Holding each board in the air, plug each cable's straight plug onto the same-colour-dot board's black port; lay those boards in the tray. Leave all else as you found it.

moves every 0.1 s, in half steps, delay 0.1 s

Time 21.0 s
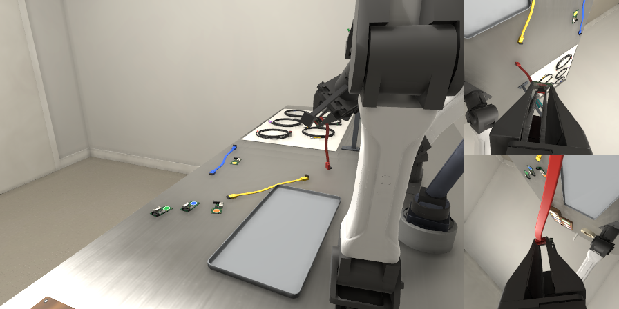C520 R551553443420541456560562449013 L551546434497563578444434551024

R486450474498488516500 L532480527513510491500
R495486503503504503500 L501492504501498502500
R502506521506512493500 L484498491498494508500
R508520531508518488500 L474504482493490511500
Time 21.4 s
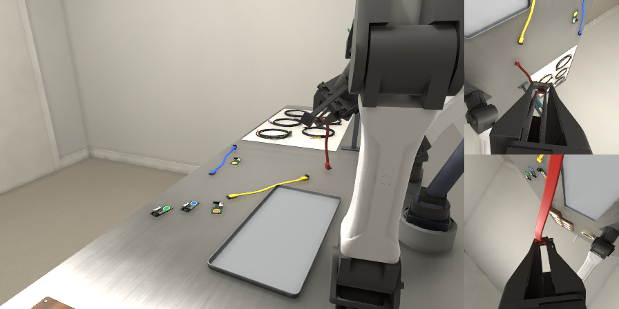C520 R551554444420544460559564451013 L550546433495564577445435551024

R510522532 L472504482492490512500
R509518527 L477502485493492511500
R503504511502506494500 L490498497499496504500
R497486497497500503500 L508492510504502499500
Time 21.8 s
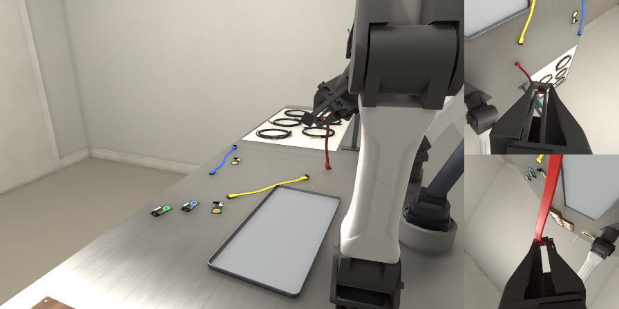C520 R550554445419544462559564450013 L550546432494564576445434551024

R495484495497498503500 L509492513504502499500
R495484496 L507492512504502499500
hold
R494482498496500505500
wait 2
R503494505492500506500
R509504513487500509500
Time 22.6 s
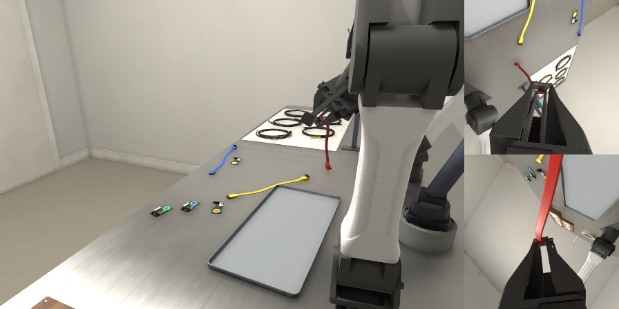C520 R551554444419544461559563450013 L550546433495564577445434551024

R511508513489502509500
hold
R501504504500504500500
R495498503
